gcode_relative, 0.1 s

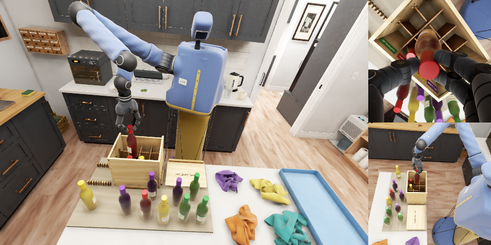R 651 -172 419, -3 1 -100, -90 43 3, 16, tips 0 -24 176, 15 15 178, -15 14 178. Base. Camera 1250 305 1016, -77 -22 -59, -34 94 9

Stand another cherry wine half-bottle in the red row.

G91 G1 X-0.1 Y0.1 Z-2.4 A0.0 B0.0 C0.0 S1.5
